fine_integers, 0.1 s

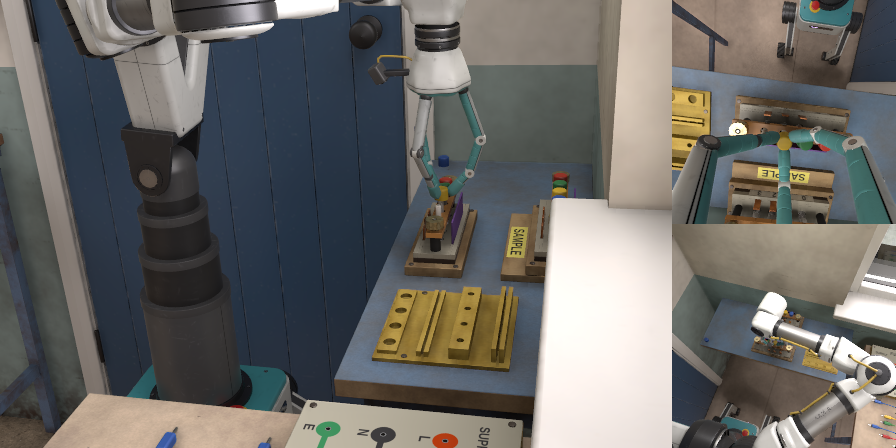R 492 -133 97, 0 1 -100, 38 92 1, 13, tips 0 -12 198, 12 6 199, -12 7 199. Base. Camera 668 -1287 569, -25 88 -41, 97 25 -7
49203,-13291,9672,6103,30814,100,1330,0,-1220,19832,1165,645,19895,-1156,724,19939,0,0,0

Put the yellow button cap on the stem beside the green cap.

49161,-13319,9066,6102,30813,95,1154,0,480,19232,-1425,-661,18798,1385,-828,18765,-7,1,0
